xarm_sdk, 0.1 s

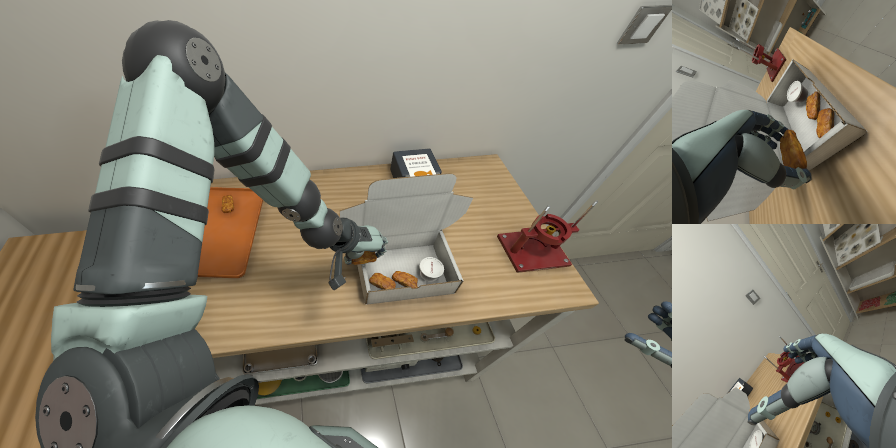R 477 -232 285, 46 88 -9, 87 -47 -16, 81, tips 13 -10 103, 18 89 104, 3 90 105, -11 90 102. L 468 192 109, 13 15 -98, -79 61 -1, 55, tips 12 -6 104, 18 -73 106, 3 -74 105, -11 -69 102. Base. Head 32 52. Camera 117 39 703, 52 33 -78, 54 -84 0
right.set_servo_cartesian([477.4, -231.9, 285.0, -119.0, -79.2, 0.9])
right.set_gripper_position(850)
right.move_thumb(12.5, -10.4, 103.3)
right.move_index(17.7, 89.0, 104.3)
right.move_middle(3.3, 89.6, 105.3)
right.move_ring(-10.5, 89.9, 102.2)
left.set_servo_cartesian([467.7, 192.5, 109.0, -179.6, 11.5, -127.7])
left.set_gripper_position(580)
left.move_thumb(12.3, -5.9, 104.5)
left.move_index(18.1, -72.6, 105.5)
left.move_middle(3.0, -74.4, 105.4)
left.move_ring(-10.7, -68.9, 102.5)
base.move(0.0, 0.0, 0.0)
head.move(32.5, 51.6)

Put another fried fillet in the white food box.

right.set_servo_cartesian([477.3, -232.0, 285.0, -118.9, -79.2, 0.9])
left.set_servo_cartesian([517.7, 152.3, 106.4, -179.7, 11.5, -135.7])
left.set_gripper_position(425)
left.move_thumb(13.1, -17.7, 104.5)
left.move_index(17.7, -62.9, 105.3)
left.move_middle(3.0, -71.0, 105.2)
left.move_ring(-10.7, -68.7, 102.4)
